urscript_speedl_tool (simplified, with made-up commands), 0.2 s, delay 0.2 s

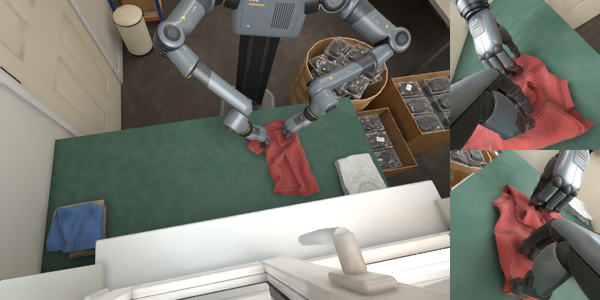R 149 953 438, -1 100 1, 100 1 -4, 40, tips 17 18 123, 26 75 125, 6 75 124, -15 75 121. L 302 929 475, 10 99 4, 92 -11 37, 4, tips 17 -37 124, 24 -57 125, 6 -57 125, -13 -57 121. Base. Camera 974, 1 93 38, 100 -1 0

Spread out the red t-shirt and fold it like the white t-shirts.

right: speedl(in_tool([-0.001, 0.001, 0.029, 0.00, 0.00, 0.00]), a=5)
right: rq_move(148)
right: set_thumb([0.000, 0.000, 0.000])
right: set_index([0.000, 0.000, 0.000])
right: set_middle([0.000, 0.000, 0.000])
right: set_ring([0.000, 0.000, 0.000])
left: speedl(in_tool([0.000, 0.000, 0.000, 0.00, 0.00, 0.00]), a=5)
left: rq_move(244)
left: set_thumb([0.000, 0.000, 0.000])
left: set_index([0.000, 0.000, 0.000])
left: set_middle([0.000, 0.000, 0.000])
left: set_ring([0.000, 0.000, 0.000])
set_base([0.000, 0.000, 0.00])
